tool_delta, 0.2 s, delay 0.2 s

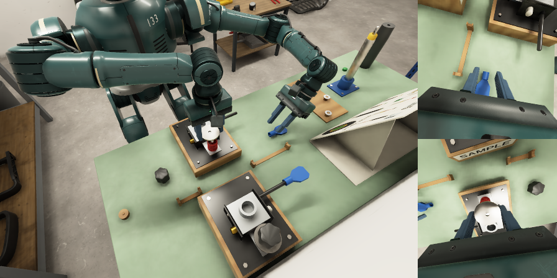R -20 465 373, -1 100 -1, -89 -1 -45, 55. L 197 549 462, -51 82 -27, -46 0 89, 36. Base. Camera 606, -4 80 60, 100 5 0

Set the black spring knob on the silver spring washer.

R499494510501500498491 L500500501500500500500 B500500500
